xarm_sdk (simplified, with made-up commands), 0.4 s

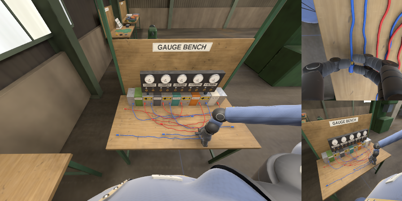R 417 -498 21, 8 -14 -99, 97 -21 11, 4, tips 0 -14 158, 15 10 158, -15 14 159. Base. Camera 133 -21 883, 67 -9 -73, -14 -99 -1
arm.set_servo_cartesian([416.5, -498.4, 21.4, 173.6, 6.6, 76.9])
arm.set_gripper_position(21)
arm.move_thumb(0.0, -14.0, 157.6)
arm.move_index(15.2, 10.3, 158.4)
arm.move_middle(-15.2, 14.3, 159.4)
base.move(0.0, 0.0, 0.0)

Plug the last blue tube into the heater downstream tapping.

arm.set_servo_cartesian([416.7, -498.5, 34.3, 173.7, 6.7, 77.0])
arm.set_gripper_position(0)
arm.move_thumb(0.0, -7.7, 155.3)
arm.move_index(15.2, 7.1, 157.5)
arm.move_middle(-15.2, 7.4, 157.8)
